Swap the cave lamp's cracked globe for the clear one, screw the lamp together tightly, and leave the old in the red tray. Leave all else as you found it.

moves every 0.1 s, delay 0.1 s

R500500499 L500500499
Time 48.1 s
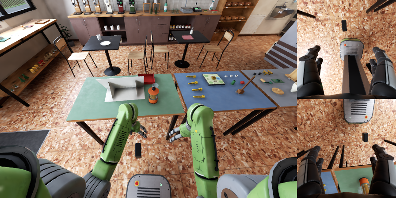C550 R548652307500600500400500504126t518426647i518574647m482574647r482426647e547615234 L474665318500600500600500496126t518574647i518426647m482426647r482574647e449620248

B501497503
B504491512
B509482523
B513472535
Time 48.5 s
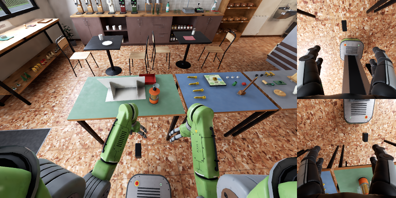C549 R549652307500600500400500504126t518426647i518574647m482574647r482426647e548615234 L475665319500600500600500496126t518574647i518426647m482426647r482574647e450620249

R505501502 B517464545
B521457554
B525452562
B528447569
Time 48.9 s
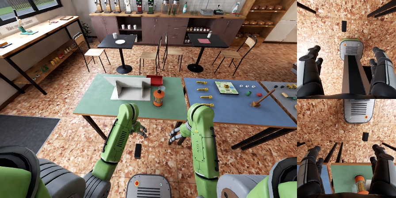C549 R549652307500600500400500504126t518426647i518574647m482574647r482426647e545615233 L475665319500600500600500496126t518574647i518426647m482426647r482574647e448620249

B530444573
B531442576
B531441576
B530442575
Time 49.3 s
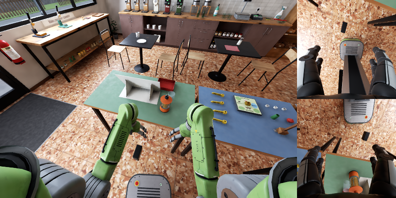C549 R548652307500600500400500504126t518426647i518574647m482574647r482426647e544615232 L474665318500600500600500496126t518574647i518426647m482426647r482574647e446620248

B529444573
B527448568
B524453560
B521459553
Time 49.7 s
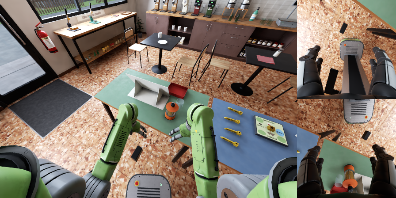C550 R548652307500600500400500504126t518426647i518574647m482574647r482426647e543615232 L474665318500600500600500496126t518574647i518426647m482426647r482574647e446620248

B517466544
L497499499 B512475532
B508483521
B503493510
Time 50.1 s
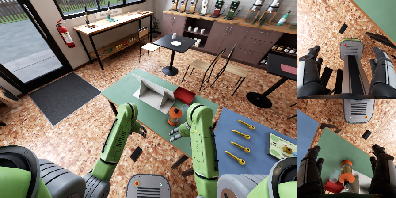C550 R547652306500600500400500504126t518426647i518574647m482574647r482426647e545615232 L473665318500600499600500496126t518574647i518426647m482426647r482574647e447620247

hold
hold
hold
hold
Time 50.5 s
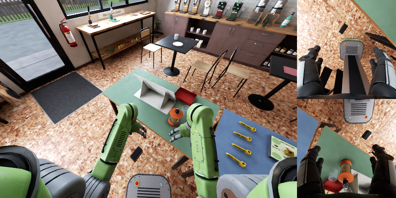C550 R548652307500600500400500504126t518426647i518574647m482574647r482426647e548615234 L474665318500600500600500496126t518574647i518426647m482426647r482574647e450620248

hold
hold
R501503499e500504500 L501503500e500504500
R499510499e500511500 L499510499e500511500
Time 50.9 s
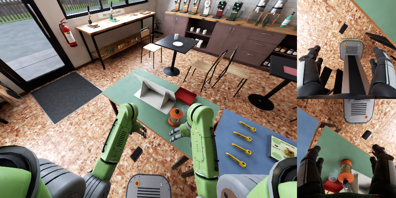C550 R548652306500600500400500504126t518426647i518574647m482574647r482426647e547615234 L474665318500600500600500496126t518574647i518426647m482426647r482574647e449620248

R499518499e500518500 L499518498e500518500
R499524499e500523500 L499524499e500523499
R499527499e500527499 L500527499e500525499
R500525500e500525500 L500525500e500524500
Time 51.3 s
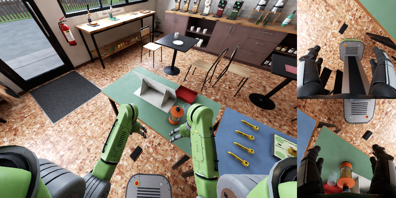C550 R549653307500600500400500504126t518426647i518574647m482574647r482426647e547615234 L475667318500600500600500496126t518574647i518426647m482426647r482574647e449619248

R501521500e500522500 L500521500e500522500
R500519499e500520500 L500519499e500521500
R499515499e500517500 L500515499e500518500
R499508499e501510501 L499508499e501511501
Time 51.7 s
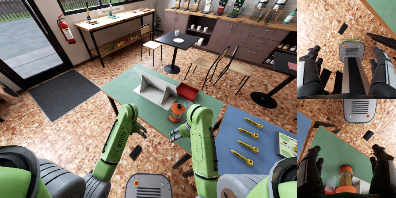C550 R548653307500600500400500504126t518426647i518574647m482574647r482426647e547615234 L474667318500600500600500496126t518574647i518426647m482426647r482574647e449620248

R500502499e500503500 Le500504500
hold
hold
hold
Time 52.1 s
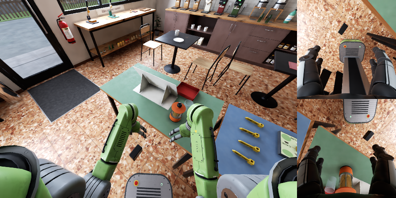C550 R548653307500600500400500504126t518426647i518574647m482574647r482426647e547616234 L474666318500600500600500496126t518574647i518426647m482426647r482574647e449621248

R483505512500513500500t500504500i500496500m500496500r500504500 L473505512504490506500
R467508526500527500500t500510500i500490500m500490500r500510500 L447511525510480512500
R461496534500533500500t500512500i500488500m500488500r500512500 L445514533516479518500
R463482536500536500500t500510500i500489500m500489500r500511500 L457513537521484522500
